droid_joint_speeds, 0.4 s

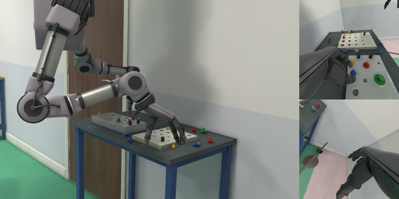R joints -25 12 134 0 -72 0, 335 -329 158, 1 -19 -98, 100 8 -1, 96, tips 15 -12 123, 26 105 124, 5 106 125, -16 106 122, -40 102 103. L joints 5 46 71 88 -82 -48, 364 475 77, -36 -31 -88, -78 62 10, 13, tips 15 -27 125, 22 -66 125, 5 -43 74, -11 -40 66, -27 -38 59. Torso joints 614. Base. Camera 64 -1371 500, 20 96 -18, 98 -20 3

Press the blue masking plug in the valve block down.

[0.00, 0.00, 0.00, 0.00, 0.00, 0.00, 0.00, 0.000, 0.000, 0.000, 0.000, 0.000, 0.000, 0.000, 0.000, 0.000, 0.000, 0.000, 0.000, 0.000, 0.000, 0.000, -0.10, 0.04, 0.29, -0.09, -0.05, -0.94, 0.87, 0.000, 0.000, 0.000, 0.000, 0.000, 0.000, 0.000, 0.000, 0.000, 0.000, 0.000, 0.000, 0.000, 0.000, 0.000, 0.000, 0.000, 0.000, 0.000]
